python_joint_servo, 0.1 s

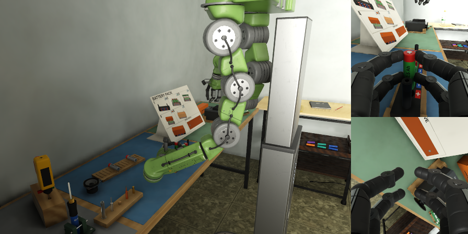R joints 41 -24 43 111 55 -141 54, 358 -433 216, 26 -22 -94, 72 -61 34, 14, tips 18 -15 147, 18 15 146, -18 15 147, -18 -15 146. L joints 28 -21 20 67 129 -134 24, 333 64 94, 17 -98 -6, -99 -17 0, 11, tips 19 13 145, 18 -14 146, -18 -13 146, -18 13 144. Torso joints 786. Base. Camera -221 1023 599, 48 -82 -30, -87 -50 -2
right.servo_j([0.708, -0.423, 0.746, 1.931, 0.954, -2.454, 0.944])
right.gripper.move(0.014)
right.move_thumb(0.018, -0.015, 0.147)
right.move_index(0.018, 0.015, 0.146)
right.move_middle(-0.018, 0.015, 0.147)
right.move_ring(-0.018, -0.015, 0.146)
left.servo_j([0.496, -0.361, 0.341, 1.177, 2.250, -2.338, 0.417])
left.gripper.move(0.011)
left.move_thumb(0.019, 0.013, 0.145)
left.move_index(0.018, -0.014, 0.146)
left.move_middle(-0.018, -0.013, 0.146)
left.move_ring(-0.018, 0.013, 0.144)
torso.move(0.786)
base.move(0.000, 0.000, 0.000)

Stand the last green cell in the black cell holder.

right.servo_j([0.707, -0.423, 0.745, 1.931, 0.952, -2.453, 0.944])
right.gripper.move(0.015)
right.move_thumb(0.018, -0.015, 0.146)
right.move_index(0.018, 0.016, 0.147)
right.move_middle(-0.018, 0.015, 0.146)
left.servo_j([0.494, -0.313, 0.296, 1.115, 2.214, -2.307, 0.337])
left.gripper.move(0.000)
left.move_thumb(0.019, -0.019, 0.125)
left.move_index(0.018, 0.031, 0.112)
left.move_middle(-0.018, 0.031, 0.112)
left.move_ring(-0.018, -0.030, 0.114)
